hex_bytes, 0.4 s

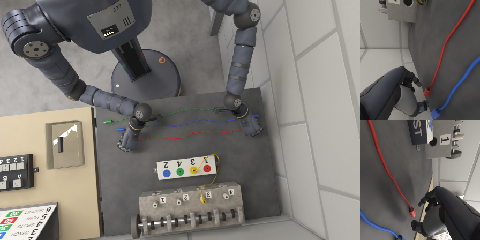R -260 1026 17, -70 71 -9, 12 0 -99, 22, tips 15 21 124, 15 73 126, 7 43 74, -10 40 66, -21 39 59. L 345 1026 92, 70 71 8, -12 0 99, 22, tips 15 -21 124, 15 -73 125, 6 -43 74, -10 -40 66, -22 -39 60. Base. Camera 1056, 0 99 12, 100 0 0

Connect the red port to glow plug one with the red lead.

87980D88A800800800D9580482A8017FF7A48008008008008008008008008008008837EA88D7EE7E1812D807FF7C6801802855801800800800800800800800800800800800800
